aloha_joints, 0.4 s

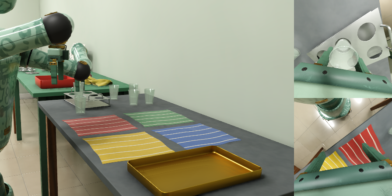R joints 121 2 -83 108 -107 111 -109, 343 62 218, 0 0 -100, 0 100 0, 110. L joints 85 7 78 102 55 135 9, 353 587 91, 0 1 -100, 26 96 1, 61. Torso joints 217. Base. Camera 611 -1193 400, 7 98 -20, 100 -6 3
[1.490, 0.126, 1.367, 1.777, 0.963, 2.360, 0.165, 0.55, 2.115, 0.028, -1.454, 1.881, -1.875, 1.943, -1.900, 1.00, 0.217, 0.000, 0.000, 0.000]

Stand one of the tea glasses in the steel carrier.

[1.456, 0.124, 1.373, 1.773, 0.999, 2.360, 0.179, 0.53, 2.115, 0.028, -1.454, 1.881, -1.875, 1.943, -1.899, 1.00, 0.217, 0.000, 0.000, 0.000]
